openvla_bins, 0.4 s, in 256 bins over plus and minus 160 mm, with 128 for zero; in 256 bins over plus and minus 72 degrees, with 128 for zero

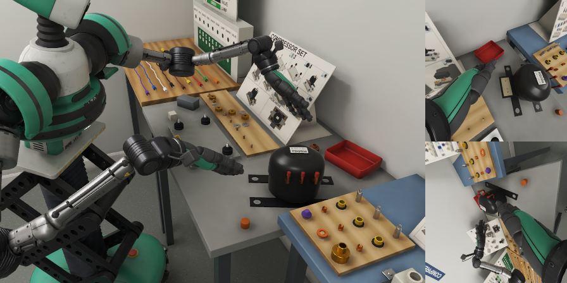R 31 -18 818, 57 -64 52, 42 77 49, 29, tips 55 104 75, 27 143 97, 4 153 102, -17 145 98, -40 123 85. L 201 -78 1072, -23 97 -10, -93 -24 -26, 28, tips 55 -104 74, 27 -140 101, 4 -153 102, -18 -145 97, -39 -121 87. Base. Camera 1485, -1 -84 -55

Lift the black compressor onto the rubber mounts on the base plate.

128 128 128 128 128 128 77 128 128 128 128 128 128 128 128 128 128 128 128 128 128 128 142 152 123 149 145 120 73 128 128 128 128 128 128 128 128 128 128 128 128 128 128 128 128 128 128
